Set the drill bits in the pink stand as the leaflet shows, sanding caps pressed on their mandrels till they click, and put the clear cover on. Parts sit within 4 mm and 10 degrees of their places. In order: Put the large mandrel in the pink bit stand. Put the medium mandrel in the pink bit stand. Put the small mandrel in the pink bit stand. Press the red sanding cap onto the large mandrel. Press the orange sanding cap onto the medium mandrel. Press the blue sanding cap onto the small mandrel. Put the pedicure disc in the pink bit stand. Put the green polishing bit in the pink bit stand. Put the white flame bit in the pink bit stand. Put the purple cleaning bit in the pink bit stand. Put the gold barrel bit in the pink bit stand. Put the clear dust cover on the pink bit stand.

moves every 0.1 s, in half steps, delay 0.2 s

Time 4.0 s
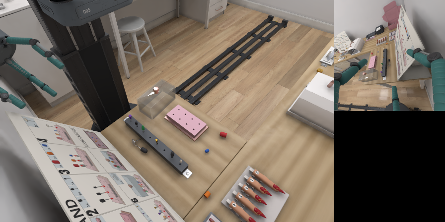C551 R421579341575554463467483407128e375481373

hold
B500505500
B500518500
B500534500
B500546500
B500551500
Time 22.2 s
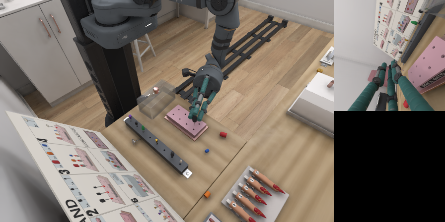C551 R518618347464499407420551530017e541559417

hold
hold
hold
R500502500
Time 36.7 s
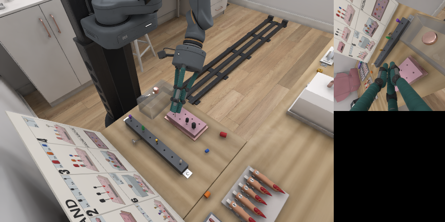C551 R502619355471567432432536564008e513513419

R500504500502498500500
hold
hold
hold
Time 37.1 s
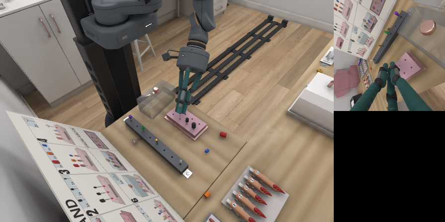C551 R506621356474567431431537562008e515515419

R500502500
R500506500
R500510498500500498500
R500512498
R500510500
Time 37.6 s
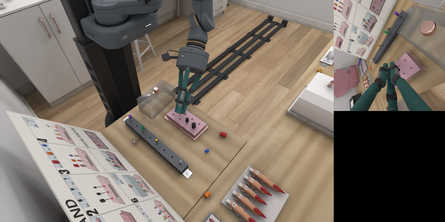C551 R506622356474567431431537562008e515515419

R500510502
R500510502
R500510500
R502510498
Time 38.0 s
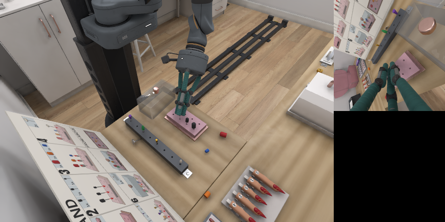C551 R506624356475568431431537562008e515517417

R502508500
R500506500
hold
hold
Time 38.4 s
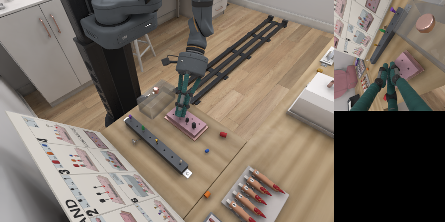C551 R506626356474568431431537562008e516519416

R500500500500500500520
hold
hold
hold
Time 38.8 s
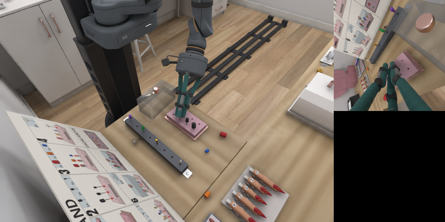C551 R506627356475567431431537562009e516519416

hold
hold
hold
hold
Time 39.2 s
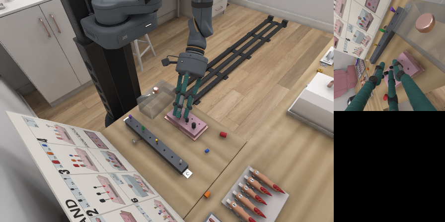C551 R506627356475567431431537562029e516519416

R504486511
R510470521500502500500
R514458512503508491500
R516456497505516483500
R522474486507524472500
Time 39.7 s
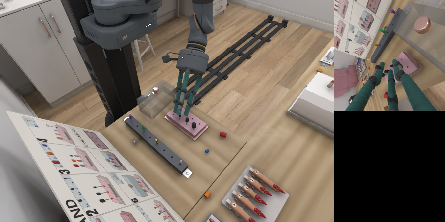C551 R507623358474567431431538562029e516516419

R527496483510528468500
R531506482510532468500
R531508482510534468500
R531508482512534467500
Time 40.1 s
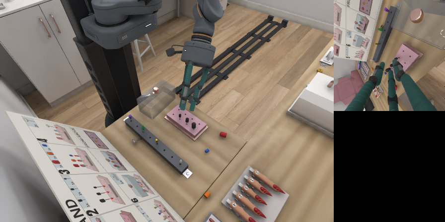C551 R511618357477576439450545574029e511509421

R529508483512534467500
R529508481513536469500
R529508483513536471500
R529508483515538473500
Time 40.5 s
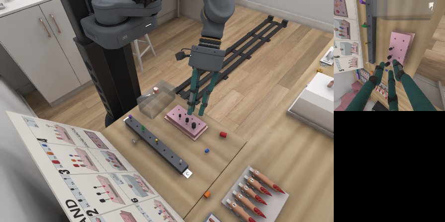C551 R518619353481585452483546587029e509508415

R527508483516538475500
R527508483516538477500
R528510485517540479500
R530510485517542481500
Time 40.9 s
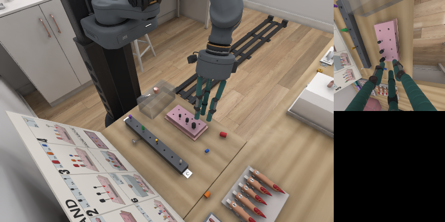C551 R525621349487593466517536592029e508510406

R530508485517542481500
R528508485519542482500
R528508485520540484500
R528512485518540487500
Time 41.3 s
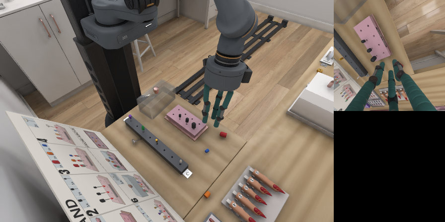C551 R532623346492598481550520584029e508515397

R524518488516538489500
R517526491513526492500
R511532494507516495500
R506528497504508497500
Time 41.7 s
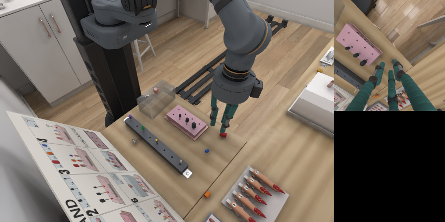C551 R538625343498600496574504567029e508523387

R502518500
hold
hold
R500500500
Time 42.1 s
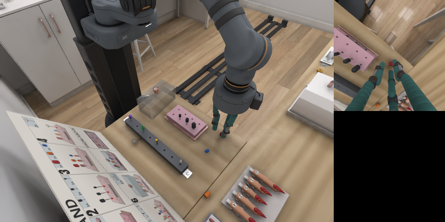C551 R540631342500600501579500561029e509528383

hold
R500504500
R502514502
R504526501498502500500
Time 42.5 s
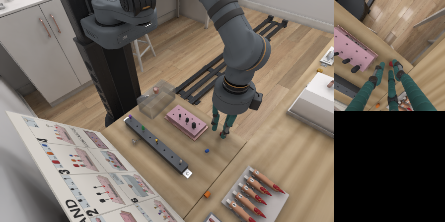C551 R540631342500600500579500561029e509528383

R504524501
R502516500
R500508498
hold
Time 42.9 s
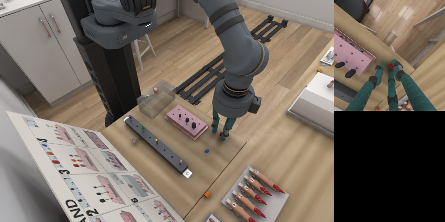C551 R540636343500600500579500561029e510531383

hold
hold
R500500500500500500483
hold
hold
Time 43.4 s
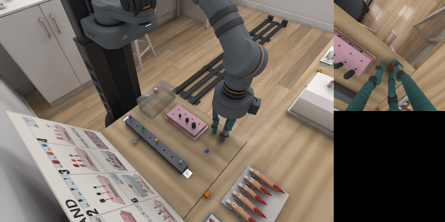C551 R540636342500600499580500561029e510531383

hold
hold
hold
hold
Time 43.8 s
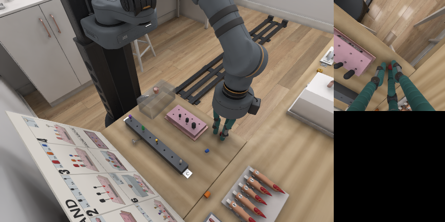C551 R540636342500600499580500561021e510531383

hold
R498488500
R498466500
R496456501495494507500
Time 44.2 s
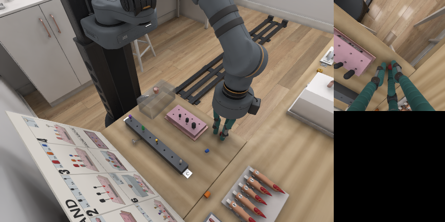C551 R540636342500600499580500561020e510531383

R490460502487484517500
R487472504482478524500
R485482505480476526500
R484490503481476528500
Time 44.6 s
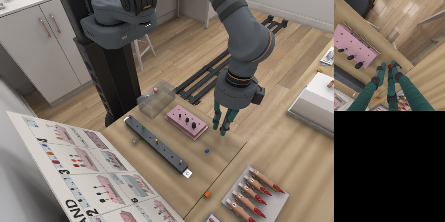C551 R539628342493599492574510566020e510526387

R484492501481476530500
R484492501481476532500
R482490503482476534500
R482490503484476533500
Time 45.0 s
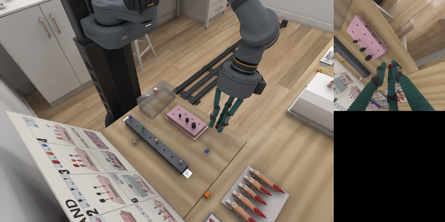C551 R535625343477594476557533575020e516524395

R482490503486478535500
R484490503486480535500
R487488504486480535500
R483488505486480537500
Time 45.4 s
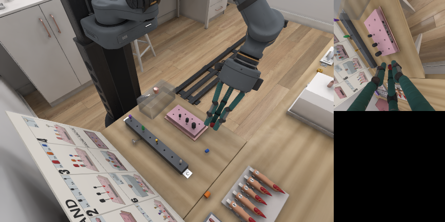C551 R531623343461583460533553578020e522526402

R484488503489482539500
R484490503489484539500
R484490503491486538500
R485488505491486540500
